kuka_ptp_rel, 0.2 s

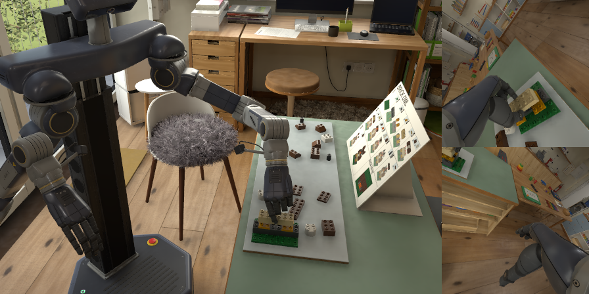R joints 99 47 -62 135 60 -100 11, 335 -329 895, 0 0 -100, 100 1 0, 96, tips 15 -12 123, 21 106 124, 4 106 125, -13 107 122, -28 104 102. L joints 31 65 -66 76 65 -67 -29, 606 96 836, 16 10 -98, -50 86 0, 15, tips 15 -25 124, 15 -66 125, 7 -45 62, -10 -43 56, -22 -42 51. Torso joints 472. Base. Camera 1083 -692 1601, -56 65 -51, 76 65 0

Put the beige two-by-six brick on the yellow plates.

L: PTP_REL {A1 -0.09, A2 -0.12, A3 -0.06, A4 -0.12, A5 -0.24, A6 0.14, A7 0.22}
L: GRIP(0.2)
